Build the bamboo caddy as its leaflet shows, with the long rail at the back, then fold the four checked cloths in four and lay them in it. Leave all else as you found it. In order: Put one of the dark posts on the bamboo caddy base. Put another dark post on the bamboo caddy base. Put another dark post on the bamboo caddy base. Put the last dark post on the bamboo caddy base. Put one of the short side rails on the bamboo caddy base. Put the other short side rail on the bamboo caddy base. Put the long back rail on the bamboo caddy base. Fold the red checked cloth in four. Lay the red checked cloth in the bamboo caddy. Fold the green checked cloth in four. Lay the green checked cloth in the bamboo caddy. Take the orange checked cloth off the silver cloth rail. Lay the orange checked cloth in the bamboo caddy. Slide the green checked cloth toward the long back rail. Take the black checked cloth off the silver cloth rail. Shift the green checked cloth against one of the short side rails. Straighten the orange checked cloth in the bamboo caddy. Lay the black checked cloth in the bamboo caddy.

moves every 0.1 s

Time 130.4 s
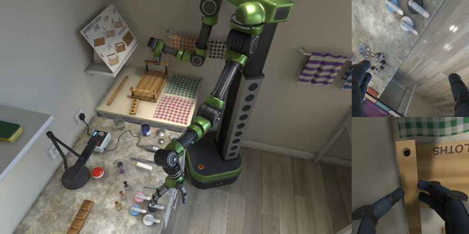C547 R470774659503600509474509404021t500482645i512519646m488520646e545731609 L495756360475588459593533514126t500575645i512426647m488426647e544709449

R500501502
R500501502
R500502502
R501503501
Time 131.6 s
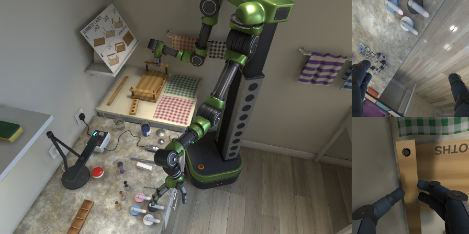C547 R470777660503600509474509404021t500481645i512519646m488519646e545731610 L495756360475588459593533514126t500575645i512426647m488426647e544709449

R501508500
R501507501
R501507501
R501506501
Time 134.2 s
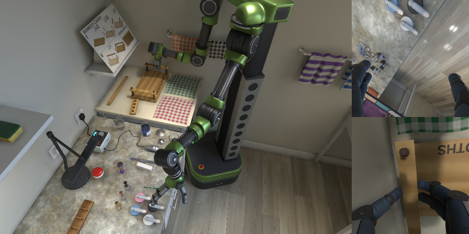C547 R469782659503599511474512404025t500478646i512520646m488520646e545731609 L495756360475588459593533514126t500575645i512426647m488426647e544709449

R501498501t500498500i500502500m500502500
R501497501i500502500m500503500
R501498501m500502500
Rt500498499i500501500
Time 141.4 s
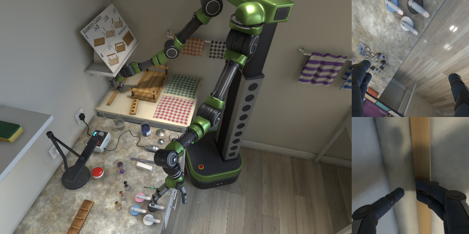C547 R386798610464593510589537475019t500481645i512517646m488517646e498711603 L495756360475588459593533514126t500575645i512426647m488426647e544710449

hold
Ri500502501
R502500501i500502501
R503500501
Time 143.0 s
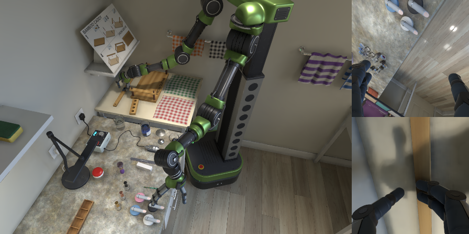C547 R399797607464593510589538475020t500481645i512518647m488518647e515722603 L495756360475588459593533514126t500575645i512426647m488426647e544710449

R516501497
R514501498i500504501
R511501499
R509501499
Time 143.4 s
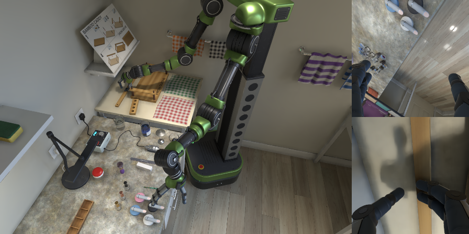C547 R403797606464593510589538475020t500481645i512518647m488518647e520724602 L495756360475588459593533514126t500575645i512426647m488426647e544710449

hold
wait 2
Rm500503501
hold
Rm500503501
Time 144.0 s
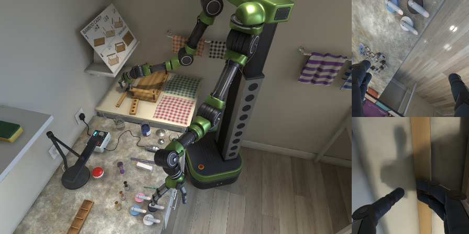C547 R404797605464593510589538475021t500481645i512519647m488519647e522725602 L495756360475588459593533514126t500575645i512426647m488426647e544710449

Ri500503501
R502497501
R501494501t500498500i500505501m500505501
R501491501
R501490501499500499500t500496500i500504500m500504500
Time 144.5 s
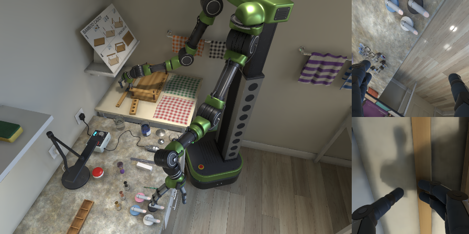C547 R404797606464593510589537475025t500480645i512522647m488521648e522725602 L495756360475588459593533514126t500575645i512426647m488426647e544710449

R503492500499500497500i500501499m500501499
R504495498498500495500t500496500i500501499m500502499
R506498496498500493500t500497500m500501499
R507500494498499492500t500497500i500502500m500502500
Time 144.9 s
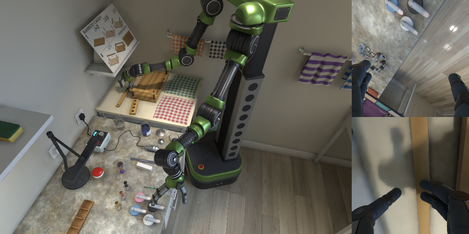C547 R405795605468594509591533474032t500475646i512524647m488524647e522725602 L495756360475588459593533514126t500575645i512426647m488426647e544710449

R508503493497499490500
R507506493497499489500
R504509495496500487500
R501511498496500487500
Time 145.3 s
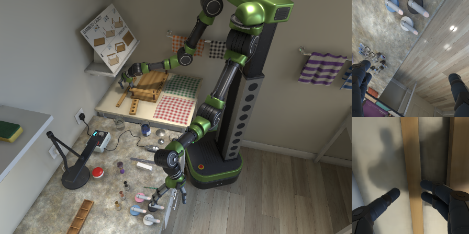C547 R407796603478597506594522474035t500474646i512525647m488525647e519724602 L495756360475588459593533514126t500575645i512426647m488426647e544710449

R500511501496500487500
R499511502497500488500
R500509502498500490500
R500506501498500492500
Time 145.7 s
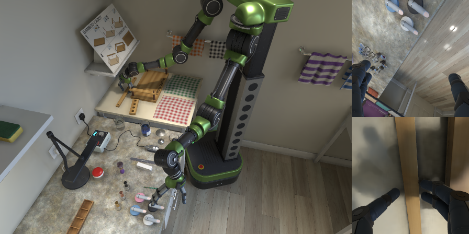C547 R407800602492600502596509474035t500474646i512525647m488525647e511720602 L495756360475588459593533514126t500575645i512426647m488426647e544710449

hold
hold
hold
hold
hold
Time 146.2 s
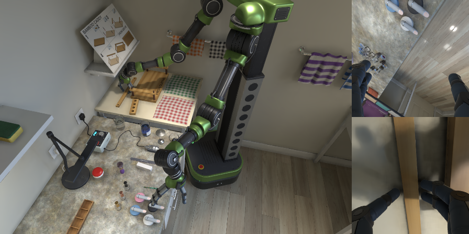C547 R407801602496600501596504474035t500474646i512525647m488525647e508718602 L495756360475588459593533514126t500575645i512426647m488426647e544710449

hold
R500500501
R500501501
hold
R500500501
hold
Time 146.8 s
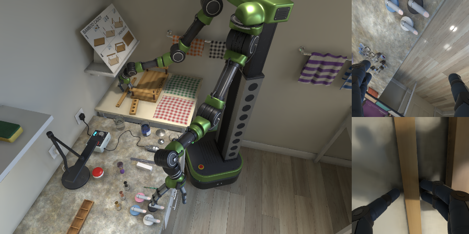C547 R407801602496600501596504474035t500474646i512525647m488525647e508718602 L495756360475588459593533514126t500575645i512426647m488426647e544710449

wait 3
R501499501500500498500
R501500501
R501501501499500498500
R501502501
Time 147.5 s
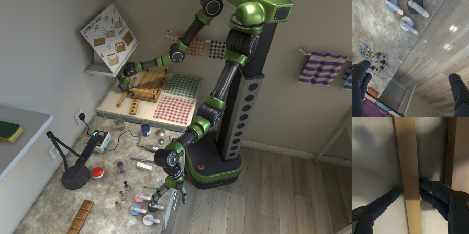C547 R407801602497600501596503474035t500474646i512525647m488525647e507717602 L495756360475588459593533514126t500575645i512426647m488426647e544710449

R501503501
hold
R501499501
hold
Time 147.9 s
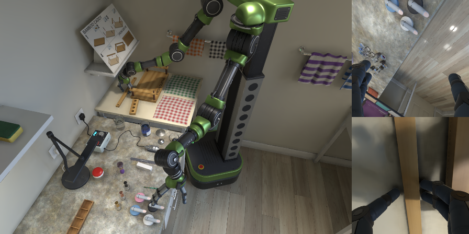C547 R407802602498600500596502474035t500474646i512525646m488525647e506716602 L495756360475588459593533514126t500575645i512426647m488426647e544710449

hold
Ri500501500
hold
hold
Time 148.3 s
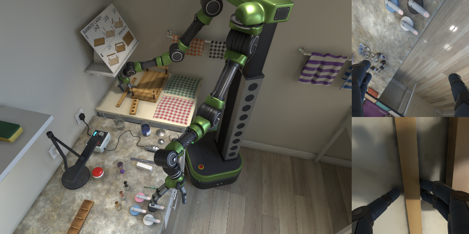C547 R406802602498600500596502474035t500474646i512526647m488525647e506717602 L495756360475588459593533514126t500575645i512426647m488426647e544710449

Rt500501500i500499500m500499500
Rt500505500i500495500m500495500
R501500500
Rt500501500i500499500m500499500
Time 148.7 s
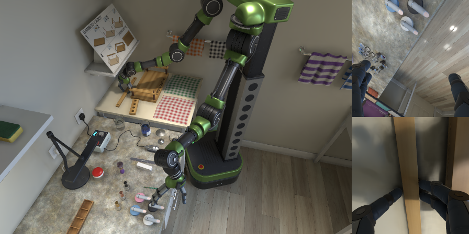C547 R407802602498600500596502474027t500478646i512522647m488522647e506717602 L495756360475588459593533514126t500575645i512426647m488426647e544710449

Rt500505499i500496499m500496499
Rt500510497i500493498m500492498
Rt500515494i500488496m500488496
Rt500515494i500488496m500487496
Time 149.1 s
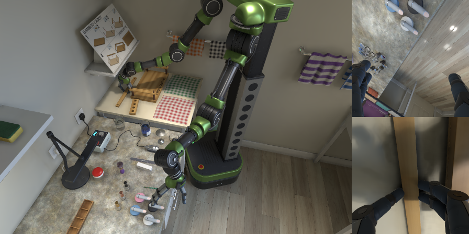C547 R407802602498600500596502474022t500481644i512520646m488520646e506717602 L495756360475588459593533514126t500575645i512426647m488426647e544710449

Rt500515494i500487496m500487496
Rt500514495
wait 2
R501497501501500502500
R502495501502500505500
R503492502502500509500
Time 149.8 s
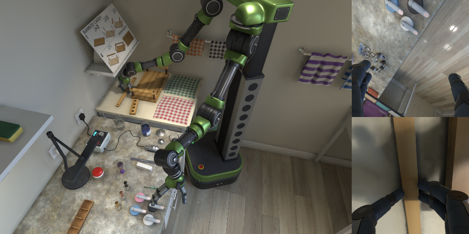C547 R407801602497600501596504474021t500482644i512520646m488519646e507717602 L495756360475588459593533514126t500575645i512426647m488426647e544710449

R504489504503500512500
R506488509503499513500
R509487515504500514500
R511487520504500514500
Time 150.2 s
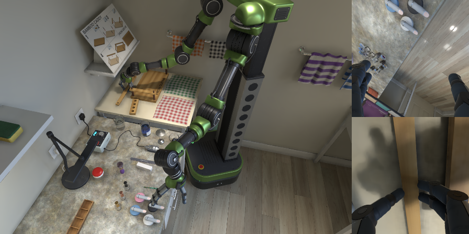C547 R408798604484599504595517474021t500482644i512520646m488519646e517723603 L495756360475588459593533514126t500575645i512426647m488426647e544710449

R513487523504500514500
R515488526504500514500
R518489528504500515500
R523491532504500514500
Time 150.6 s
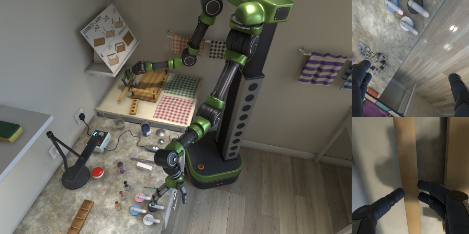C547 R411794612469595508591532475021t500482644i512520646m488519646e529727605 L495756360475588459593533514126t500575645i512426647m488426647e544710449

R526493533503500514500
R527495533503500512500
R525497530503500510500
R521497525502500508500
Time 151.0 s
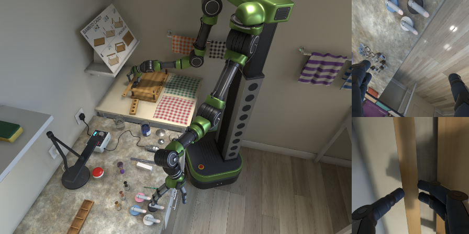C547 R418793620458590511587544476021t500482644i512520646m488519646e542730606 L495756360475588459593533514126t500575645i512426647m488426647e544710449

R516498520502500506500
R511498513501500504500
R506499508
hold
